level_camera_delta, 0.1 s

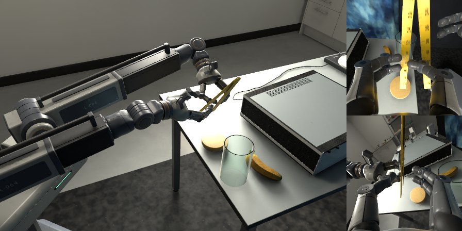R 103 578 805, 82 21 54, 41 45 -79, 33, tips 0 -26 145, 12 24 146, -12 25 146. L 167 630 875, 32 48 -82, -93 -1 -37, 10, tips 0 14 129, 12 -12 131, -12 -12 131. Camera 855, 0 62 79, 100 0 0

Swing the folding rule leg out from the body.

R499499500500500500501t500500500i500500500m500500500 L501497497498500499490t500495497i500504498m500503499
